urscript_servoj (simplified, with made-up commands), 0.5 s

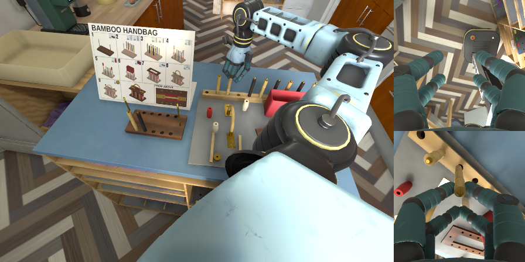R joints 96 100 -97 89 -91 89 -84, 348 -595 135, 0 0 -100, -29 -96 0, 7, tips 18 -11 130, 19 12 131, -19 5 128, -19 -5 128. L joints 155 67 -118 116 -54 109 -41, 343 278 370, 0 0 -100, 0 -100 0, 40, tips 19 28 131, 19 -28 131, -19 -28 131, -19 28 131. Torso joints 758. Base. Head -51 54. Camera 99 -58 568, 37 -45 -81, -77 -63 0
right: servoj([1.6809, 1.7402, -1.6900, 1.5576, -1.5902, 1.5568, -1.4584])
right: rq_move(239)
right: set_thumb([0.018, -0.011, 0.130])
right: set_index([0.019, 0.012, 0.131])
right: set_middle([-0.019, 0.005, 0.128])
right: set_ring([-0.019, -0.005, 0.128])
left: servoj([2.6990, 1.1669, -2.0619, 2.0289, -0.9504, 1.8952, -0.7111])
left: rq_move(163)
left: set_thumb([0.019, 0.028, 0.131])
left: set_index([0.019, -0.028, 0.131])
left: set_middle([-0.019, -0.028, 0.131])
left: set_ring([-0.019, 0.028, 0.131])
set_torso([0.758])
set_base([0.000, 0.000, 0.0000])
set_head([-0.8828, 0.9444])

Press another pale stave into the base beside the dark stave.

right: servoj([1.6638, 1.6369, -1.5953, 1.8323, -1.5599, 1.6375, -1.0805])
right: rq_move(255)
right: set_thumb([0.018, 0.017, 0.113])
right: set_index([0.019, -0.029, 0.099])
right: set_middle([-0.019, -0.028, 0.102])
right: set_ring([-0.019, 0.028, 0.102])
left: servoj([2.6983, 1.1664, -2.0621, 2.0280, -0.9508, 1.8947, -0.7118])
left: set_index([0.019, -0.028, 0.132])
left: set_middle([-0.019, -0.028, 0.132])
left: set_ring([-0.019, 0.028, 0.132])
set_base([0.000, 0.000, 0.0003])
